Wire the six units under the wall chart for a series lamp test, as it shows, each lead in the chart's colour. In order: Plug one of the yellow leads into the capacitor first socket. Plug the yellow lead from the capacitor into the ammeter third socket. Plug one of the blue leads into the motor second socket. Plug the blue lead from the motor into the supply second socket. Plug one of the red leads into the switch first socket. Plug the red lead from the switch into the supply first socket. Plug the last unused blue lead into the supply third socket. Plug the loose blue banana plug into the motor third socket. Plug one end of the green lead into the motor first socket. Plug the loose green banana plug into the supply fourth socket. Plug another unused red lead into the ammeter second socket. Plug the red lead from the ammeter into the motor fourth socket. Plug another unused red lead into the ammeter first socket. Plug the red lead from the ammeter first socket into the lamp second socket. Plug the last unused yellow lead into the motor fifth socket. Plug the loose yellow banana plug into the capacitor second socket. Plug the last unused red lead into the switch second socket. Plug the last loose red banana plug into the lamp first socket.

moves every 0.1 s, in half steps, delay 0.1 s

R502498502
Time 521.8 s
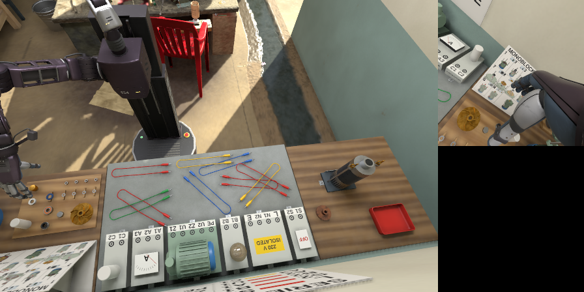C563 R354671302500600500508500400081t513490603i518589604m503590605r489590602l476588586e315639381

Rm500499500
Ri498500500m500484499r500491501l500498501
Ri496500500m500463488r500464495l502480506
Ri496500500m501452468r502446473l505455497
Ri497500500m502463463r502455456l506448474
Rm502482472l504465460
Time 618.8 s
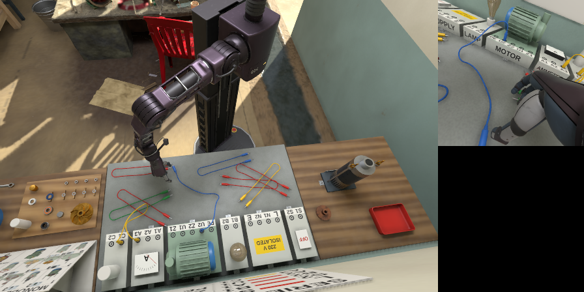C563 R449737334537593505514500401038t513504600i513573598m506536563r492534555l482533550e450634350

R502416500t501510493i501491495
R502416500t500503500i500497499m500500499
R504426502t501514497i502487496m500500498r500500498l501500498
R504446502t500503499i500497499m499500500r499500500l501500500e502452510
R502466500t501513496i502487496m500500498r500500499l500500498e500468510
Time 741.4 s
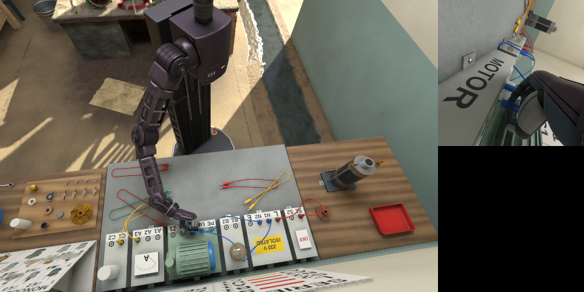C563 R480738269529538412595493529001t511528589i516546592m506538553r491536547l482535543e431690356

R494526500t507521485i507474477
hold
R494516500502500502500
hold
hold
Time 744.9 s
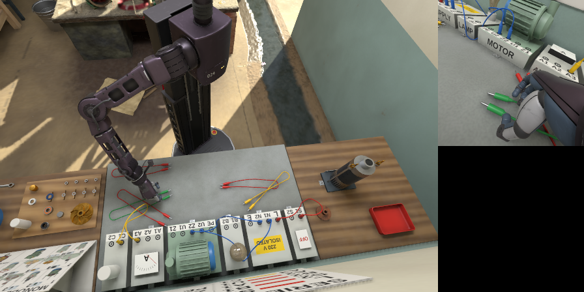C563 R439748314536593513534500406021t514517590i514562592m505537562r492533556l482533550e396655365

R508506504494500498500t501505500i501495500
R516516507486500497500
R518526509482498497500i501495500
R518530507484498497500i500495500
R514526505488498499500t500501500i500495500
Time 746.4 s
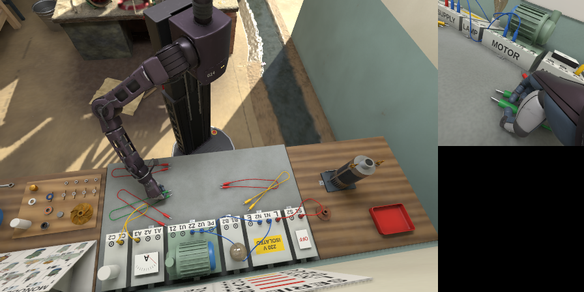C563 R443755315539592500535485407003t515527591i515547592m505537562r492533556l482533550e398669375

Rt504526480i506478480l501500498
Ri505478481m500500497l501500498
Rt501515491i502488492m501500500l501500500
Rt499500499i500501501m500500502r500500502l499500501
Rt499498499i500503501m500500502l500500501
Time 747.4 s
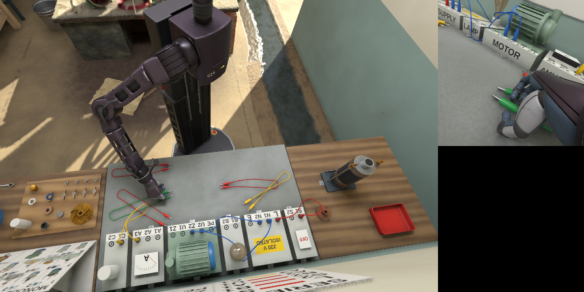C563 R443756315539592500535486407019t515517590i515561590m505537561r492533555l482533549e399669375

Ri497507501
Rt498499501
R502500502t498498501i498500501
R502494500i499498500
R502488500t498497501i500495500
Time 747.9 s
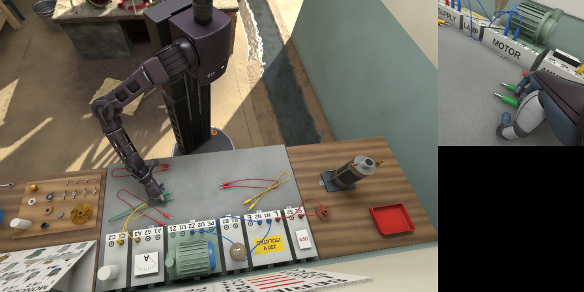C563 R443756315539592501535486407023t514517590i513570592m505537562r492533555l482533550e398669374

R502482500t499499501i501494500
R498480500502500502500t501500500i501495500
R492480496506500504500
R486480495510500504500i500498500r500500501
R484482493514500505500t500501500
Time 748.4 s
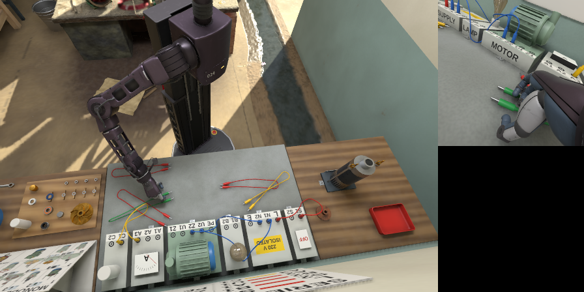C563 R442752315537593503535489407022t513516591i514563592m505537562r492533555l482533550e396664373

R484484493514500505500
R488486495512500503500
R492490496508500504500
hold
hold
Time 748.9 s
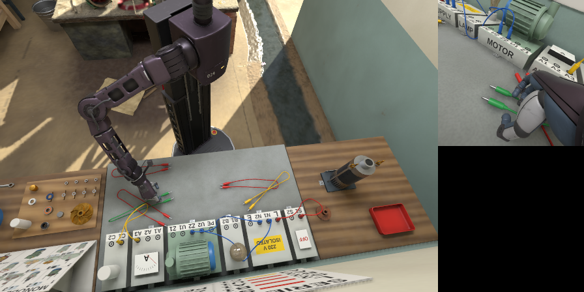C563 R438748314534593513535500406020t513517591i514562592m505537562r492533556l482533550e396654364

hold
R510508500494496496500t501504500i501495500
R520518497488494493500
R524526497484492491500i501495500
R524530497484492493500t500503500i500495500
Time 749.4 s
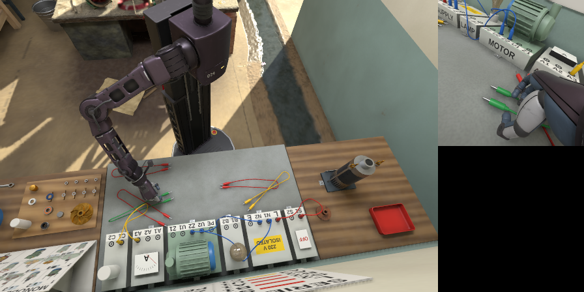C563 R440751313537593509538494408015t514520591i514558592m505537562r492533556l482533550e397661367

R518526499488494495500i500495500e515550521
R512520499t500498500i501495500
R506512500498500500500t500496500i501495500
R502508500i501495500
Ri500495500
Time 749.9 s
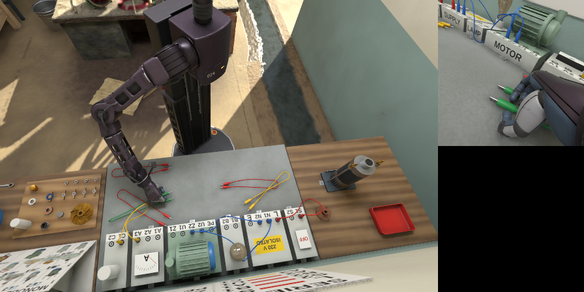C563 R443756312540592503541486410012t514519591i515551591m505537562r492533556l482533550e400669370

R500506502i500495500
R502506500i500495500
R502506500t499499501i500499500
Rt499507499i501494496m500500499r500501499
R502506502t500517495i503486490m500500497r500500498l501500498
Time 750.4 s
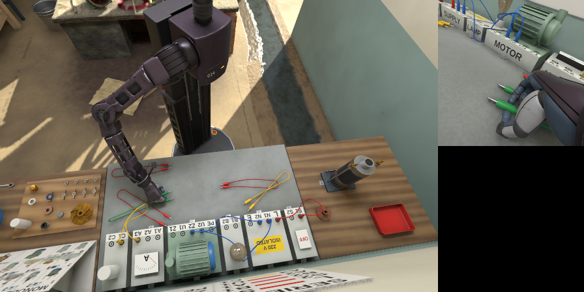C563 R443756312539592504541486410009t515520589i516545592m505537562r492533556l482533550e400669370

Rt502526489i505480483r500500497
Rt502525487i505480482m500500497
Rt502525485i506477479m500500497r500500498l500500498
Ri506476478r500500498
Rm500500497r500500498l500500498
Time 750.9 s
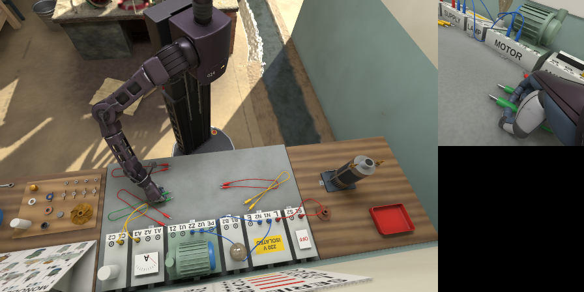C563 R443756313539592503541486410002t516526590i516545592m505537558r492533553l482533547e400669370

Ri507475476r500500498l501501498
R504502498
R502496500i507475475m500500498r500500498l500501498
R502482500
R502464500498498498500
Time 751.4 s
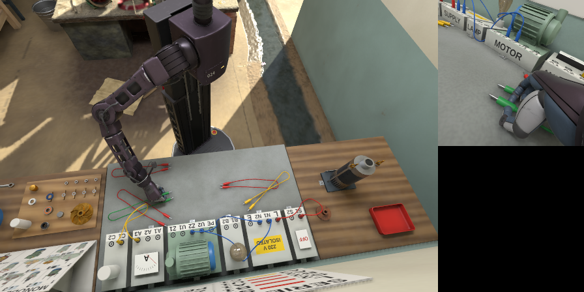C563 R443756313539592503541486410001t516527590i516545592m505537555r492533550l482534544e399668370

R502436500494496496500t501519487i506477479m500501498r500501498l500501499
R500414500488494495500t500515491i505480483l500501498
R498402500484492491500t499510494i504483488m500501498r500501498
R496398500479490485500t500513492i505481485
R496392498475488479500t501517489i506479481r499501499e479484563
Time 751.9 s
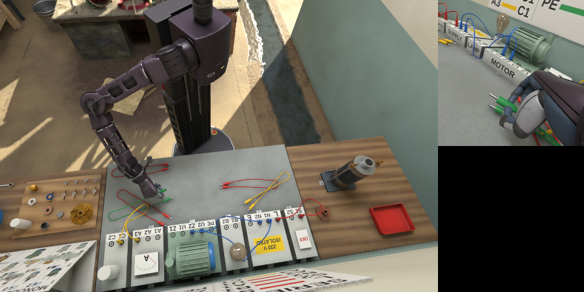C563 R442737312544590497544476413002t516527591i516545592m505538552r492534547l482535542e392655375

R492378496469484471500t501520487i506477478e488512583
R486372499467484467500t502522485i507476476m500500501r499502500l500500501e495522578
R484366499465484468500t502523484i507475474e501524566
R486366497467488471500r500501500e508534556
R486366495471492479500e512538548
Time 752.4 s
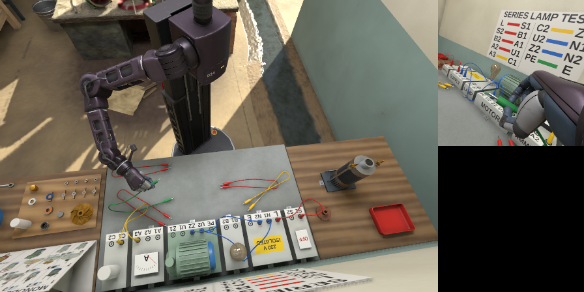C563 R440707311564575483544446429002t516527590i516545592m505538552r491536547l482535543e390657391

R486366495475496487500e514532537
R486366497478502499500e509518528
R484362497480508509500e503504520
R484362495483514519500e497492512
R484362495485518525500e492480500
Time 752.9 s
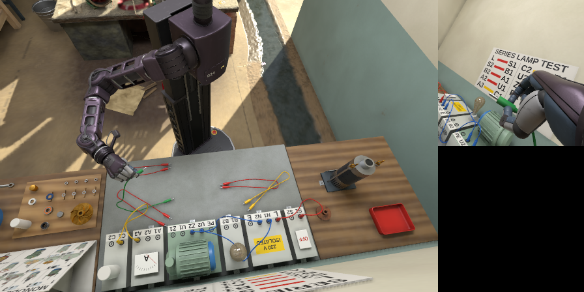C563 R435673309568566468542429443002t516527590i516545592m505538553r491536547l481535543e392662400

R486362495485520531500e488470491
R488364495485520533500e487468475
R488362495485520531500e490472454
R488364493485516529500e495478430
R488366495483508527500e502482406
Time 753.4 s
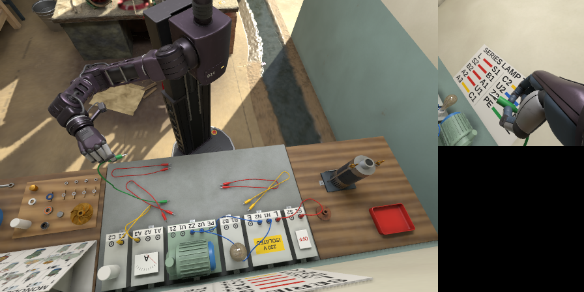C563 R429634307539576448552435444002t516527590i516545592m505538553r491536547l481535543e389653392

R490370494481500523500e511480387
R492382496481490521500e513462395
R496402498483484519500
R500432500487484515500
R502460500490488508500
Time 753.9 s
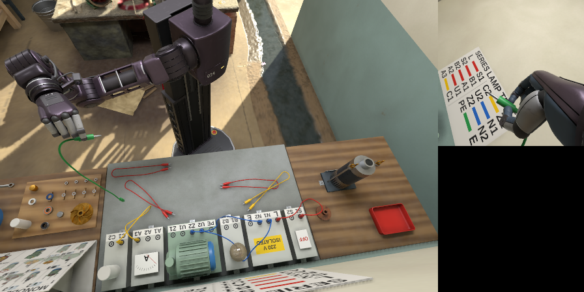C563 R426604306528573438566439457002t516527590i516545592m505538553r491536547l481535543e391644369

R504484500
hold
hold
hold
hold
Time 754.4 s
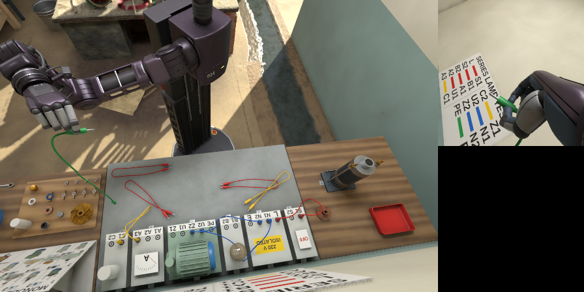C563 R426601306529572437569439462002t516527590i516545592m505538553r491536547l481535543e392643368

R506500500
hold
hold
Rt501522485i507475473
hold
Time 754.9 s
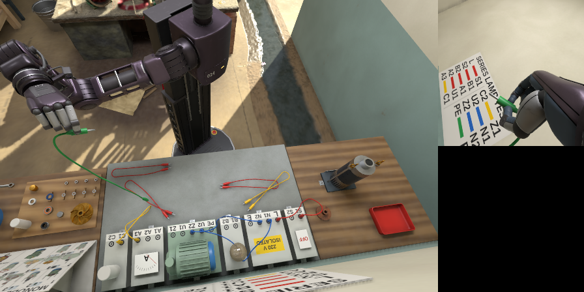C563 R426601305529572437569439462002t516527590i516545592m505538553r491536547l481535543e392643368

hold
hold
hold
hold
hold
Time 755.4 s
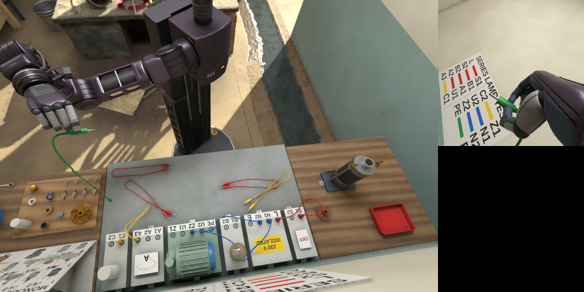C563 R426601306529572437569439462002t516527590i516545592m505538553r491536547l481535543e392643368

hold
hold
hold
hold
hold
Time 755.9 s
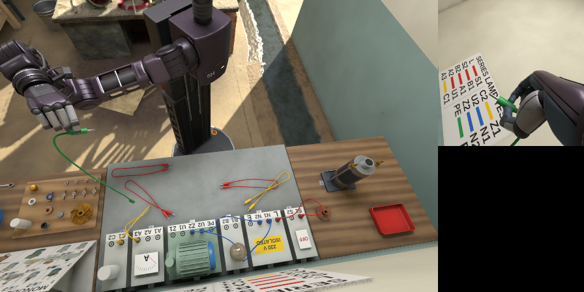C563 R426601306529572437569439462002t516527590i516545592m505538553r491536547l481535543e392643368

hold
hold
hold
hold
hold
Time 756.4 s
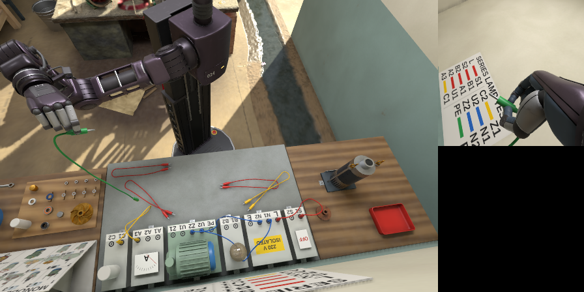C563 R426601306529572437569439462002t516527590i516545592m505538553r491536547l481535543e392643368

hold
hold
hold
hold
hold
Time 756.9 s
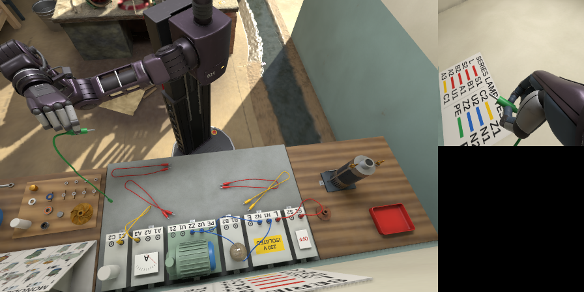C563 R426601306529572437569439462002t516527590i516545592m505538553r491536547l481535543e392643368

Ri507475472
R506500502498498500500
R514504505496492500500
R527510513492484500500
R547520524484472499500
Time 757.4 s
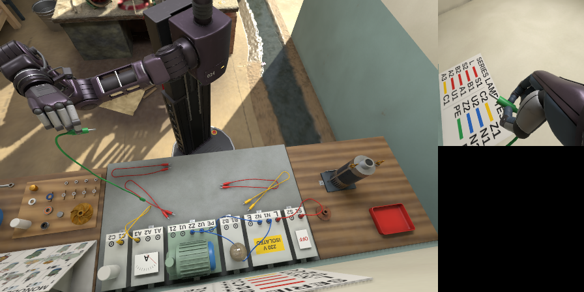C563 R428602306531571437571438466002t515527590i516545592m505538553r491536547l481535543e392644368

R562528533478458495500
R570532537474446493500
R570532535474440491500
R568530533475436489500
R568530533475436487500e516530489
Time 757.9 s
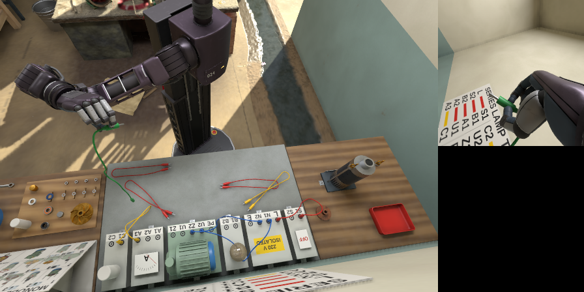C563 R444609315561556443572431510002t515527590i516545592m505538553r491536547l481535543e395657368

R570530533477438483500e516526489
R574532537477442481500e521532483
R580536541479452479500e525542487
R588542544485466479500
R594546546493486480500
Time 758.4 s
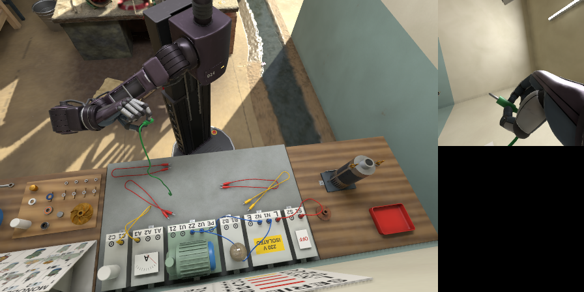C563 R463617325590534471544428554002t515527590i516545592m505538553r491536547l481535543e401667366

R598552544499504482500
R587562524505522484500
R570570499511532487500
R549582466514538491500
R533592440514542495500
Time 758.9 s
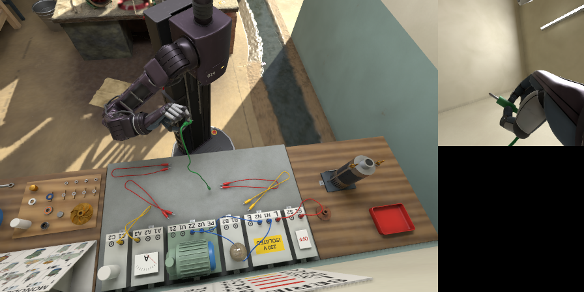C563 R484632330590521461539421547002t515527590i516545592m505538553r491536547l481535543e405680378

R525600427508544498500
R521602427500546502500
R519598433494552504500
R517590441492558504500
R516584447488564505500
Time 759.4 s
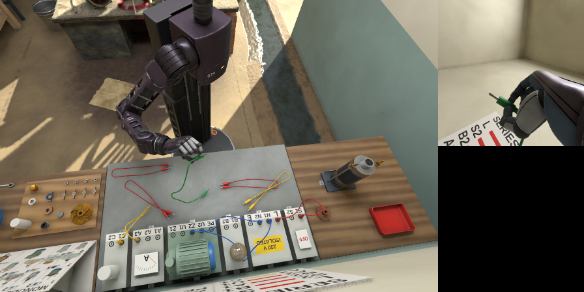C563 R490656312568520429552419527002t515527590i516545592m505538553r491536547l481535543e414691387

R514578453488568507500
R514578453488570509500
R512578453490570508500e581548524
R514584451493564512500e585544510
R518590451499554516500e578532497
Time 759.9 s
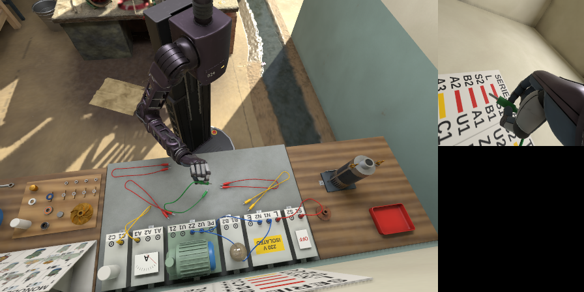C563 R492676299515513402564423499002t515527590i516545592m505538553r491536547l481535543e433703393

R518598445505540524500e569524487
R518606443513528531500e557516475
R518608443520514539500e528504459
R518606443526502547500e489488428
R518600445530494553500t501522486i507475471e451464396
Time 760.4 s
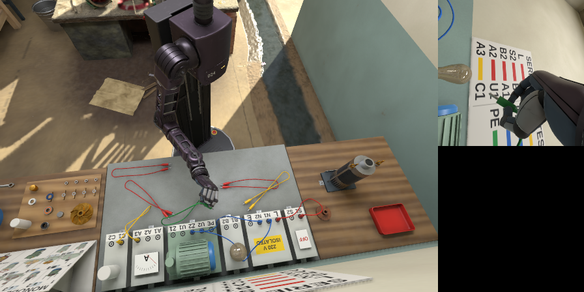C563 R495702284484520403579444475002t515527590i516545592m505538553r491536547l481535543e443706384

R516598449533488557500
R510588456529486557500
R508574462524486551500
R507552474518488537500
R503532484511490524500
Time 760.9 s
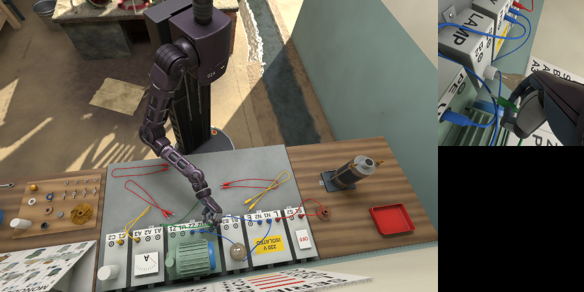C563 R498724273480533408596489476002t515527590i516545592m505538553r491536547l481535543e435695361

R504514494
Rt501520488i507475473
R502500502502500500500t500515492i506477478m500500499r500501499l500500499
Rt499511495i505480482m500501498l500501499
Rt498507497i504483486
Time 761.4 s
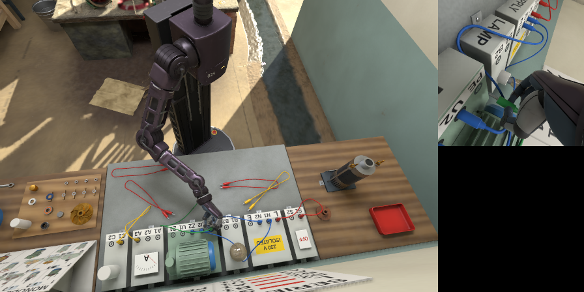C563 R499728270481536409598500479002t515527590i516545592m505538552r491537547l481535542e435692355

Rm500501500
Rm500499501l500499500
R500498504
R498496504
hold
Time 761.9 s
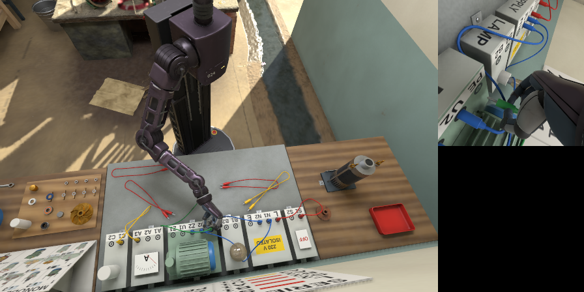C563 R499728271481536409598500479003t513525591i516544592m505538552r491537546l481535542e435691355

Rt500510495r500499501l501500501
hold
hold
hold
hold
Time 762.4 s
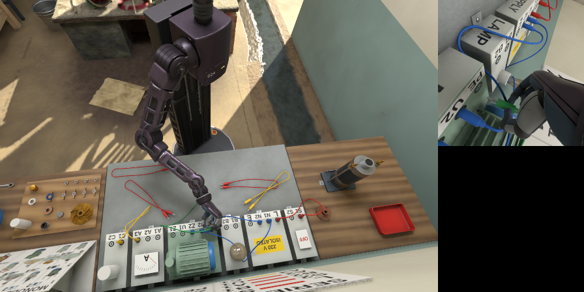C563 R498728271481536409598500479003t513525591i516544592m505538552r491536547l482535543e434691355

R504506502498502496500
R506516502496504490500
R506520504493504488500
R506520504496504490500t502514493i503486491
R502516504
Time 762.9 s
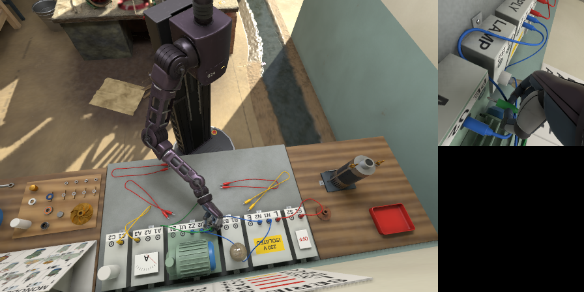C563 R499732271481534408597493477003t514525591i516544592m505538552r491536547l482535543e440697362

R502510502
R500506500t502514493i503485489
R502506500
Rt503515492i504483488
Rt503518490i504481485
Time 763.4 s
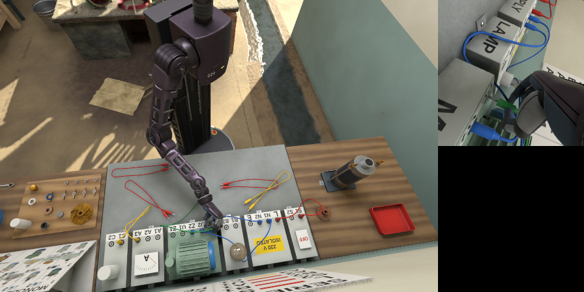C563 R499733271481534408597492477003t513526591i516544593m505538552r491536547l482535543e442699363

Rt504521488i505479482
Rt504523485i506477479
Rt505525483i507476476
Rt505527480i507474473
R502500502
R502496502
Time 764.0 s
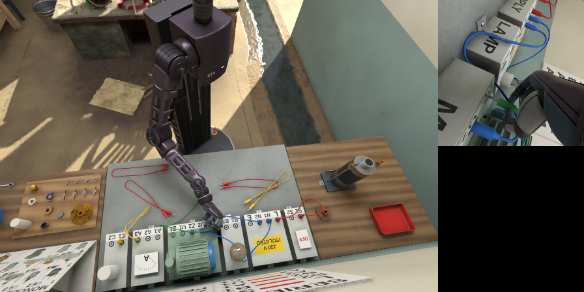C563 R499733271480534408597492476002t513527590i516545593m505538552r491536547l482535543e442699363

R502494504t505527480
R500494506498498502500t504524484i506475477r500501499
R498496508498498504500t503520488i505477482m500501499l500501499
R498500506t503515491i504481486r500501498
R500504502498500502500t503514492i504482487r500500499
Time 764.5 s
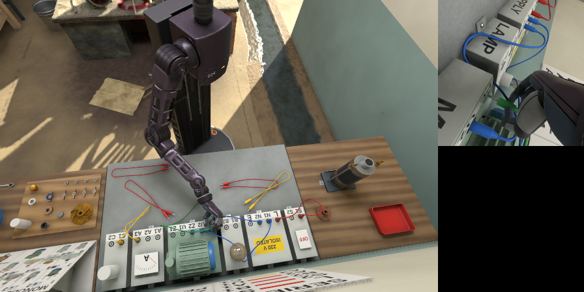C563 R499733272481534408597494477002t514527591i516545593m505538552r492537546l481536542e440698363

R502508500m500500501
R502506500
R502506500
hold
hold
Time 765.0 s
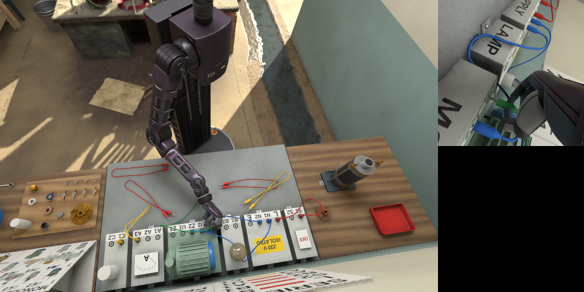C563 R499734272481533408597494477003t514526591i516544593m505538552r492537546l481536542e442699364

Rt503519490i505481485r500500501l500499501
Rt503521488i505479482
Rt504525484i507476478
R502504504t504527481i507475474
R502508506t505529479i508474472
R500514504504500500500
R498520504506500500500i508473471
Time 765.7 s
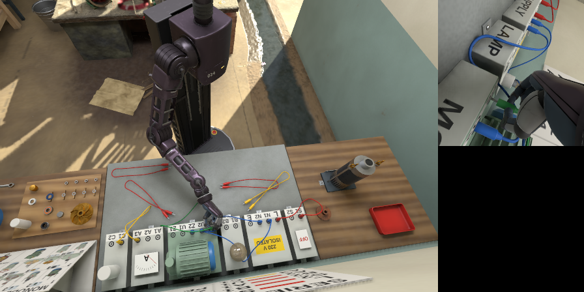C563 R499735272481533408597494477002t513527591i516545593m505538552r492537547l481535543e442699364

R496524502506500498500
R496526504506500498500
R494530504
R494532502506500502500
R494526502
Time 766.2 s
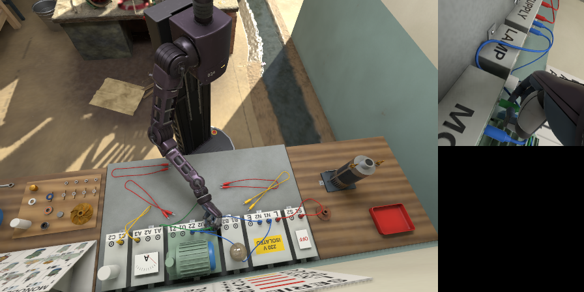C563 R498739272481536409597493477001t511530590i515547594m505538552r492537547l481535543e444700365

hold
hold
R500510504500500500500t508524483i508471473m500499500
R502502504t507518488i506477481m500499503r500499502l501500501
R502500504t504500498i501496494m500498506l501499502
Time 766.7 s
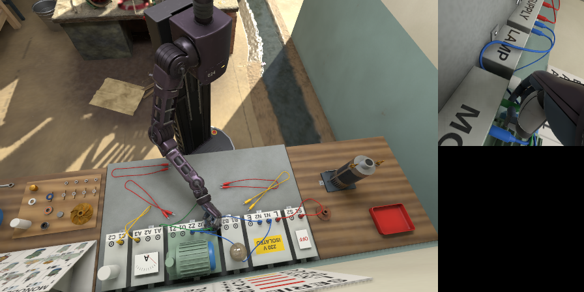C563 R498739272482537409597493477000t511530590i515548594m505538553r492537547l481535543e443700365

R502500504498500502500t503490500i499513498m500499506r500498507l501498506
R502500508t502486501i498516498m500498505r500499504l500499504
R503498514t502485501i498517499m500500502
R505494520500500500500t500493501i499507500m500500504r500500502l500500501
R507492526504502498500i500501500l500500501
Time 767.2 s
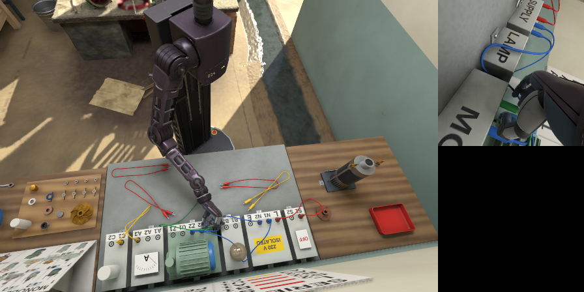C563 R499738274481537409597493477023t514515590i513564591m505536560r492535553l482534548e442700366

R507484534512510493500
R506478542521518487500t500501500r500500501l500500501
R502474550533528483500
R498474556545534478500r500499501
R493482558553534476500l501500501e480486491
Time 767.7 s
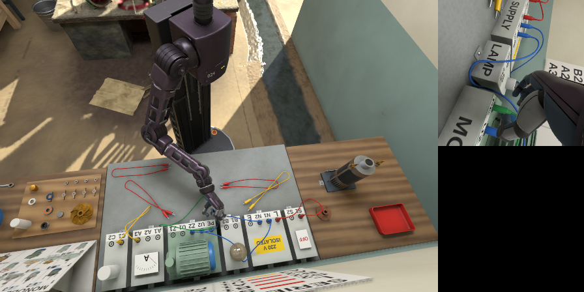C563 R499734284473555421591489461021t514516591i514563591m505536562r492535554l482533549e437698366

R486490557557532473500e478486491
R480502555561528471500
R474510553563524469500
R470520547561518467500
R470528541560512463500
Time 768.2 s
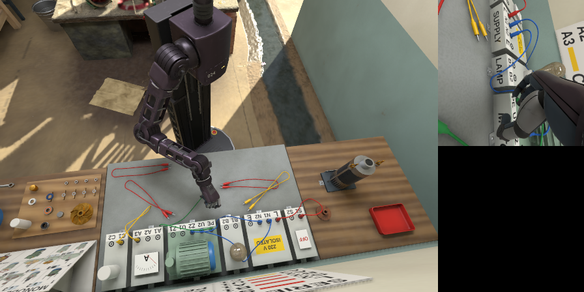C563 R494736301479594473576498435021t514516591i514563591m505536562r492534555l482533550e428694364

R472536535560506459500
R475540529556500457500
R481540521550498456500
R487536513542498458500e487482487
R492526506531498469500e502498494
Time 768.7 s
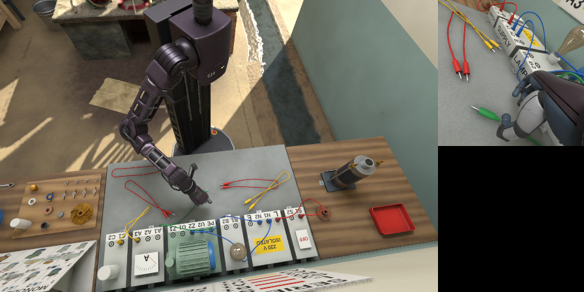C563 R488746309515597519575502434021t514516591i514563591m505536562r492534555l482533550e419686361

R496516504519498477500e510506498
R500508504
R502502502
hold
hold
hold
